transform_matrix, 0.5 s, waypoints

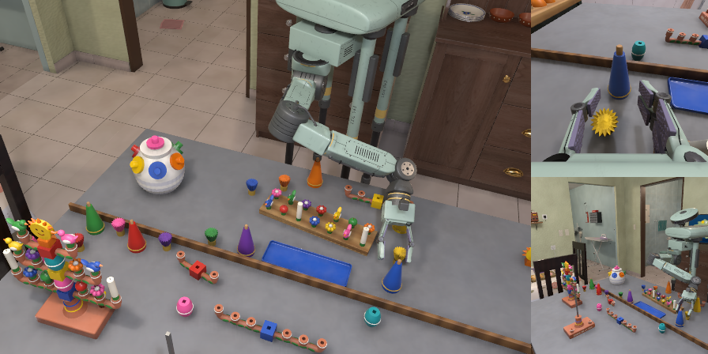R 569 550 65, 73 42 -53, 50 -87 0, 61. Base. Camera 1468 773 1085, -60 -45 -66, -63 78 3
matrix: 0.460 0.500 0.734 0.569 0.266 -0.866 0.423 0.550 0.847 0.001 -0.532 0.065; gripper: 0.061
base: 0.000 0.000 0.000

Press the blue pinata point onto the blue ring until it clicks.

matrix: 0.459 0.500 0.734 0.602 0.266 -0.866 0.424 0.568 0.848 0.001 -0.531 0.041; gripper: 0.055
